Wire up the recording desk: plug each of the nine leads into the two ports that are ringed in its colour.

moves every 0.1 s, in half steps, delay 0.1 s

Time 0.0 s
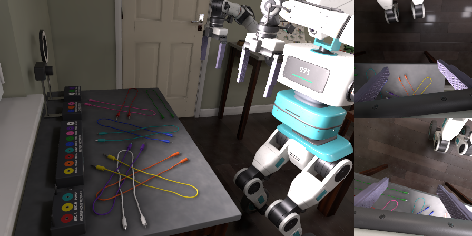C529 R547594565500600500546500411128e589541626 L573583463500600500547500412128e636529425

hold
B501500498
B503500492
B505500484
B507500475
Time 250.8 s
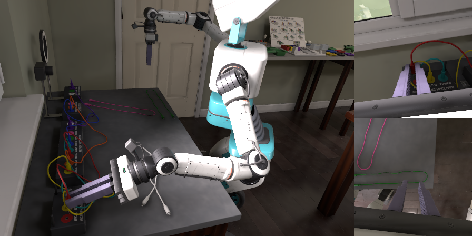C529 R467617615500600501483499599030e535556643 L442638371411534469467500594013e572628414

L484512504
L484504504
L486500503
L492500503
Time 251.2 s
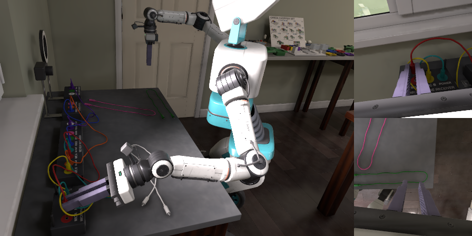C529 R467617615500600501483499599030e535556643 L439640371411534469467500594013e570628414

hold
hold
hold
L499504498
L501512497
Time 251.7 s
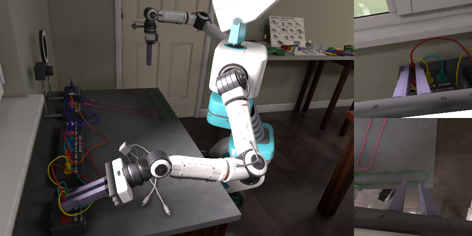C529 R467617615500600501483499599030e535556643 L439640371411534469467500594013e570629414

L502516499
L503518501
L503520501
L503526501
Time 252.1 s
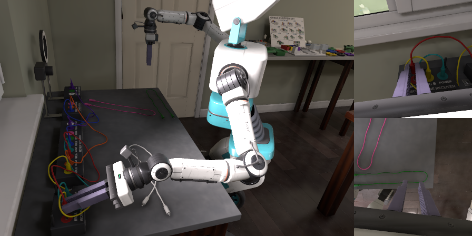C529 R467617615500600501483499599030e535556643 L439642371411533469467500594013e570630415

L502528499
hold
hold
hold
L501530502
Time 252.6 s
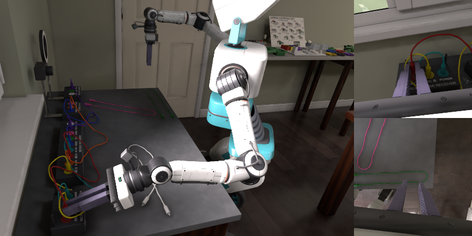C529 R467617615500600501483499599030e535556643 L439645371411533469467500594013e570630415

L503554501
L503564501
L504574500
L504560500
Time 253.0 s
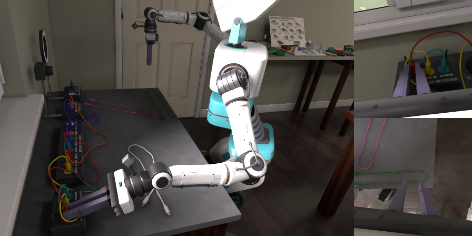C529 R467617615500600501483499599030e535556643 L439649371410529469467500594013e571633417

L504556500
L502536499
L500512500
L498500501
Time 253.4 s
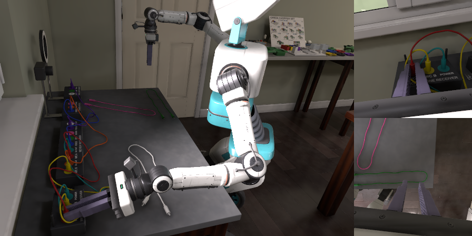C529 R467617615500600501483499599030e535556643 L439649371410530469467500594013e571632417

L496494501
L496496500
L496502500
hold
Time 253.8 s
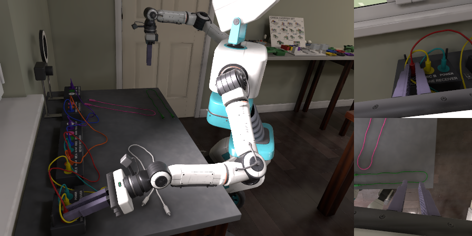C529 R467617615500600501483499599030e535556643 L439649371411534469467500594013e570631416

hold
L497504499500500500510
L497504499500500500509
hold
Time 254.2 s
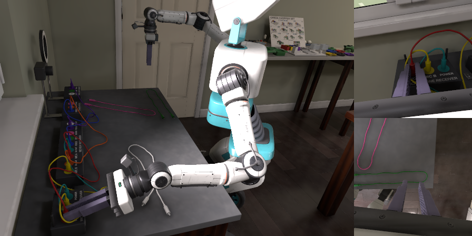C529 R467617615500600501483499599030e535556643 L439649371411534469467500594013e570631416

hold
hold
hold
R501500497500500500485 L503502501
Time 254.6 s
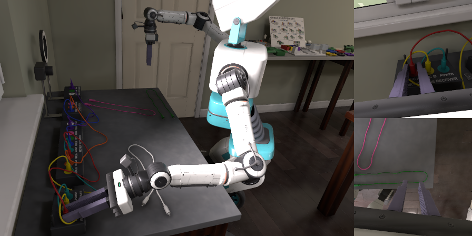C529 R467617615500600501483499599030e535556643 L439649371411533469467500594022e570631416

R503504484500496500500 L515494505500500496500
R507510466500490500500 L529484509502500493500
R512518446500482500500 L542470516504502492500
R517524430500474500500 L554458525504504488500e552452485
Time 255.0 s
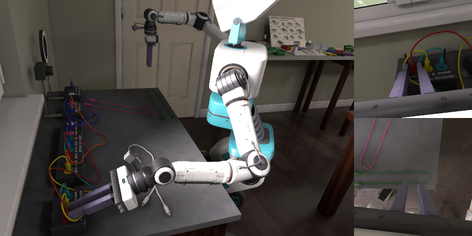C529 R468619608500600501475499597015e534556642 L445646373412538470468500595022e575629415

R519532414500468500500 L558442541506512481500e553420470
R523538402500464500500 L549430559507524472509e536408463
R524542397498462501500 L531428574507536466500e503414463
R524544397497462499500 L515428582506544464500e467426461
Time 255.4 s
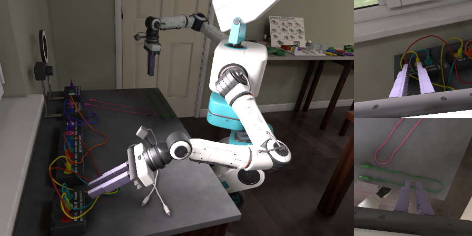C529 R473627587499600501451499587015e529557636 L455632385418555486483500599022e583611409

R523548400499462498500 L503434582502550465500e439440463
R521550401500462500500 L494440581498552467500
R522556403498464501500 L487446580496552467500
R522560409498468501500 L482452577495552468500
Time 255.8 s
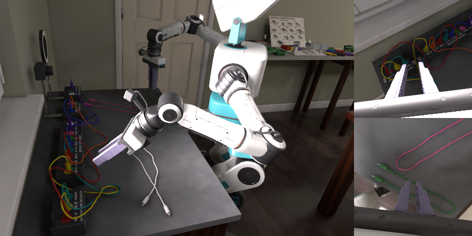C529 R478639565500600501428499569015e521562625 L455618403435575514522500598031e567598401

R518562427498476501500 L476460575491550471500
R512560446498484501500 L474472574488550473500
R505548468498490501500 L476490567485544478500
R501534487 L476506556487536483500
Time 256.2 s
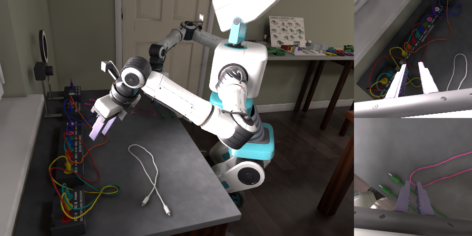C529 R481651553499600501419499558015e516568617 L449612419461588527556500583031e543587401

R500518496500500500500 L485520533492522490500
L493528515
L500520504
L498506501500500500500
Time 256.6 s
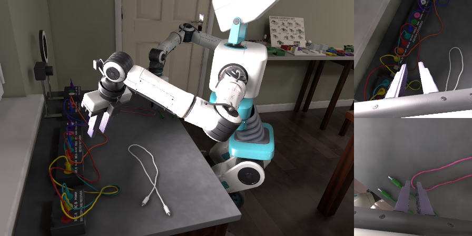C529 R481654552499600501418499558015e515569616 L447617424467591527564500577031e538585402

R501500502
hold
R500502500 L502498499
R503518501
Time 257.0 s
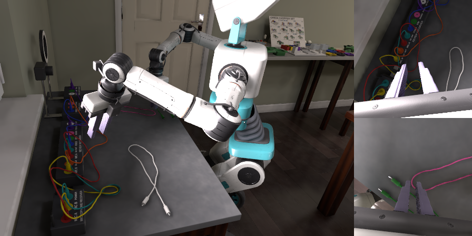C529 R481654552499600501419499558015e515569616 L447617424468591527564500577031e538585402

R507536502
R505542502
R503540501
R502532499
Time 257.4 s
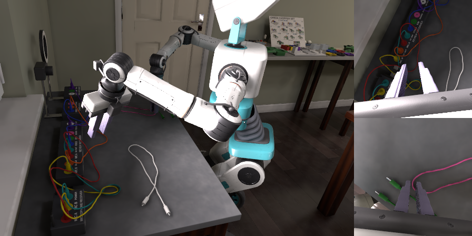C529 R482662552500600501419499558015e514574616 L447617424468591527564500577031e538585402

R500520500e499502496
hold
R500502500
hold
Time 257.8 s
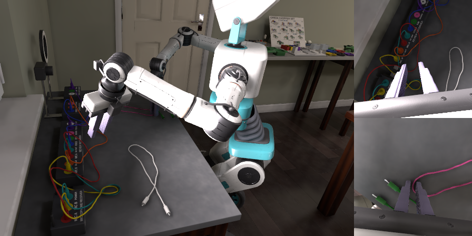C529 R483664552500600501419499558015e514574616 L447617424468591527564500577031e538585402

R500502500500500500485
hold
hold
hold
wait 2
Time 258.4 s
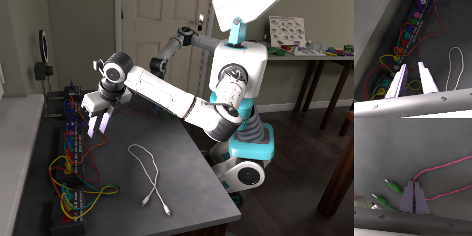C529 R483664552500600500418499558003e514574616 L447617424468591527564500577031e538585402

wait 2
R498472501
R498438501
R496406500499500503500 L500500500
R496388500498500507500
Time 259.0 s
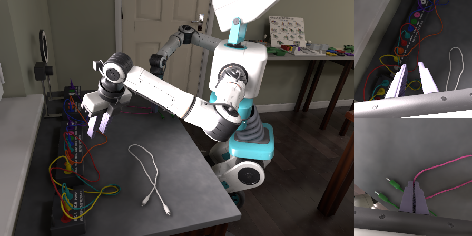C529 R482655552499600500419499558003e516568617 L447617424468591527564500577031e538585402

R493380498499500513500
R490378497498500522500
R488378496496502529500
R488380496493504532500
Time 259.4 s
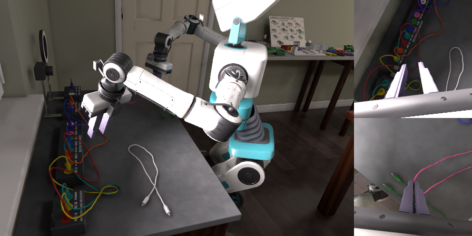C529 R480628552485599498420489558003e523553621 L447617424468591527564500577031e538585402

R488384496493504532500e546438521
R488390496493506532500e546442515
R490398495494506530500
R490408497494506525500
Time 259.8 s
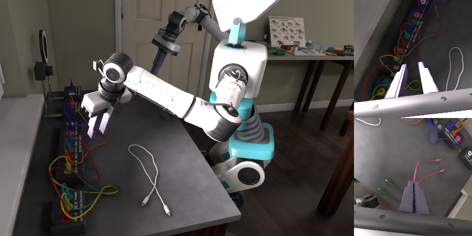C529 R478603551461592494427473563003e532541625 L447617424468591527564500577031e538585402

R493420498495506521500
R495430498495504517500
R496438500499502513500
R496448500499502509500
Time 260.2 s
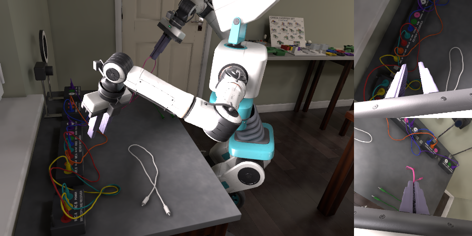C529 R476585550447584492434465566003e538535626 L447617424468591527564500577031e538585402

R497458499498502507500
R497468499500502504500
R498472501499502503500
R498474501
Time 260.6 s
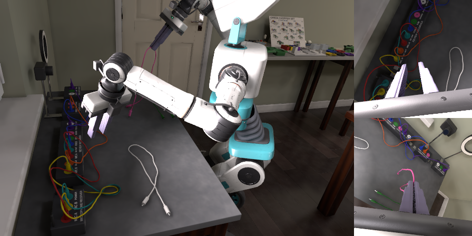C529 R476577550443582492437462567003e539533625 L447617424468591527564500577031e538585402

R500474500499500503500
R499474498
R500474500
R500476500
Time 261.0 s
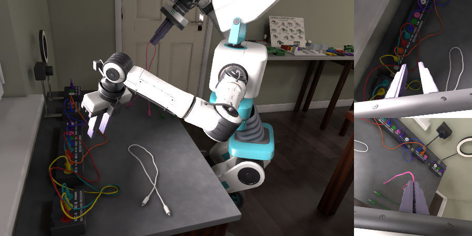C529 R476571550442581492437462568003e540532624 L447617424468591527564500577031e538585402

R500474500
R500472500e509486490
R500462500
R499454498
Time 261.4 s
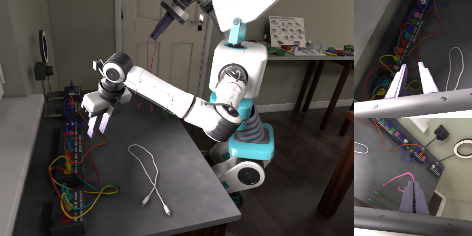C529 R476564550442581492437462568003e542529622 L447617424468591527564500577031e538585402

R499470498
R500490500
hold
hold
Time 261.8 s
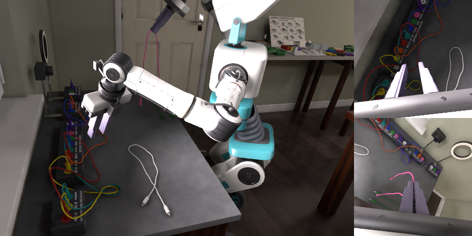C529 R476559550442581492437462568003e543528621 L447617424468591527564500577031e538585402

hold
hold
hold
hold
